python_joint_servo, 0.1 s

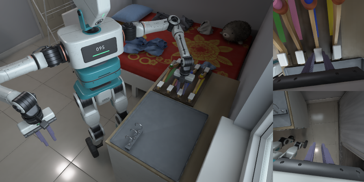R joints 116 77 -107 108 -82 96 -159, 397 -404 1028, 0 0 -100, 17 -99 0, 26. L joints 87 83 -111 105 83 -67 -42, 368 455 835, 0 0 -100, 91 41 0, 33. Torso joints 396. Base. Camera 988 -308 1772, -60 38 -70, 55 84 -2
right.servo_j([2.021, 1.346, -1.870, 1.889, -1.431, 1.675, -2.778])
right.gripper.move(0.026)
left.servo_j([1.521, 1.445, -1.931, 1.830, 1.453, -1.177, -0.736])
left.gripper.move(0.033)
torso.move(0.396)
base.move(0.000, 0.000, 0.000)

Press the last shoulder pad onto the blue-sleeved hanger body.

right.servo_j([2.021, 1.344, -1.870, 1.887, -1.431, 1.674, -2.778])
left.servo_j([1.516, 1.442, -1.932, 1.830, 1.450, -1.171, -0.737])
left.gripper.move(0.000)
base.move(0.000, 0.000, 0.001)
